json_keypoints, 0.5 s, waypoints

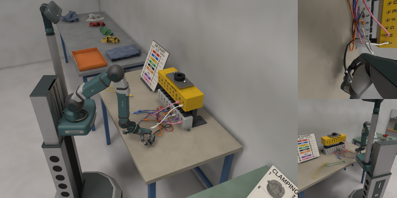R 525 -55 844, 42 -54 -73, 79 62 0, 1, tips 17 35 106, 19 57 107, 6 43 67. Base. Camera 516 -1315 2060, 0 83 -56, 100 0 -1
{"arm": {"points": [474.3, 9.8, 930.8, 516.9, -61.4, 843.6, 533.3, -48.5, 843.6], "thumb": [17.0, 34.5, 105.6], "index": [18.8, 57.5, 106.9], "middle": [6.3, 43.5, 66.9]}, "base": [0.0, 0.0, 0.000]}

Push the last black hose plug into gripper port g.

{"arm": {"points": [474.7, 9.8, 957.1, 517.0, -61.3, 869.5, 533.2, -48.7, 869.6], "thumb": [19.1, 43.0, 101.6], "index": [20.8, 48.0, 103.0], "middle": [6.3, 44.5, 62.5]}, "base": [-0.1, 0.0, 0.000]}
